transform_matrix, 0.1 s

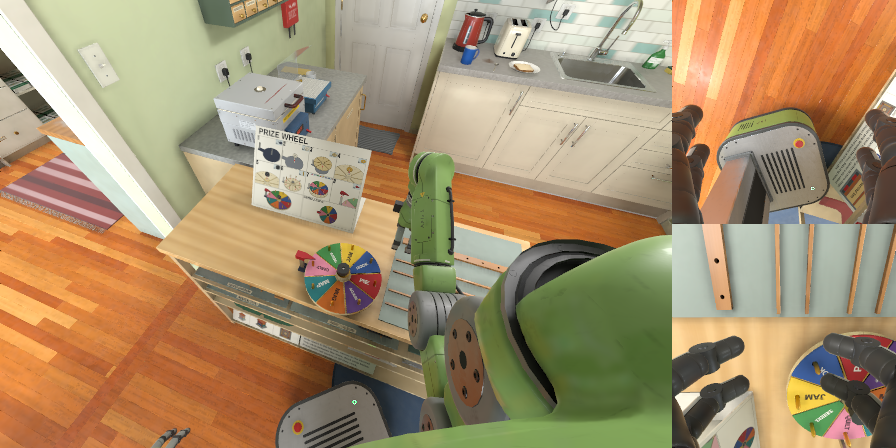R 443 -339 1002, 1 1 -100, -78 62 0, 60, tips 18 -38 138, 18 38 139, -18 38 139, -18 -38 138. L 163 428 688, 0 0 -100, 95 -30 0, 126, tips 18 74 147, 18 -74 147, -18 -74 147, -18 74 147. Base. Head -20 52. Camera 102 9 1618, 58 -23 -79, -34 -94 2
right matrix: -0.624 -0.781 0.012 0.443 -0.781 0.624 0.012 -0.339 -0.016 -0.002 -1.000 1.002; gripper: 0.060; thumb: 0.018 -0.038 0.138; index: 0.018 0.038 0.139; middle: -0.018 0.038 0.139; ring: -0.018 -0.038 0.138
left matrix: 0.305 0.952 0.005 0.163 0.952 -0.305 0.001 0.428 0.002 0.004 -1.000 0.688; gripper: 0.126; thumb: 0.018 0.074 0.147; index: 0.018 -0.074 0.147; middle: -0.018 -0.074 0.147; ring: -0.018 0.074 0.147
base: 0.000 0.000 0.000
head: -0.348 0.910

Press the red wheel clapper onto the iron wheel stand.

right matrix: -0.624 -0.781 0.007 0.429 -0.781 0.624 0.002 -0.384 -0.006 -0.004 -1.000 1.000; thumb: 0.018 -0.037 0.138; ring: -0.018 -0.038 0.139
left matrix: 0.305 0.952 0.004 0.163 0.952 -0.305 0.001 0.427 0.003 0.003 -1.000 0.688
